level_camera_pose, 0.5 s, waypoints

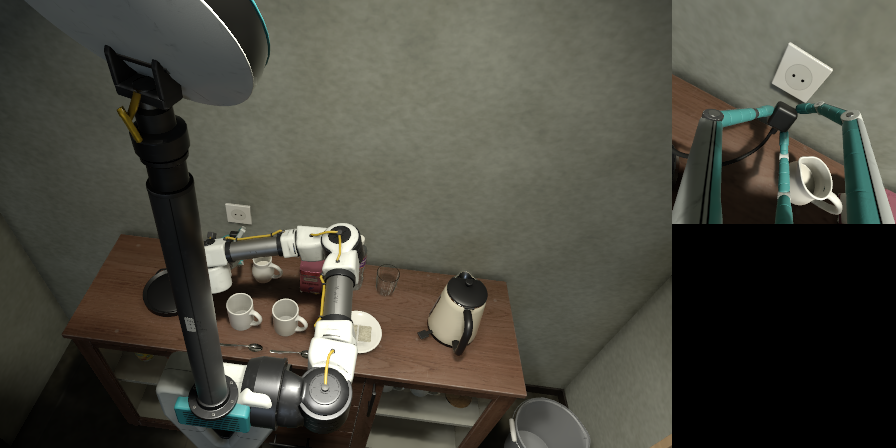R -259 1147 1028, 1 45 89, 100 5 -4, 39, tips 0 -23 198, 23 14 199, -24 14 199. Base. Camera 1289, 4 72 70, 100 -6 0
R435787507501545589600505496039t500500500i500500500m500500500 B500500500

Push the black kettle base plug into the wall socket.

R437786506511517598599500489024t500527491i457478480m544479481
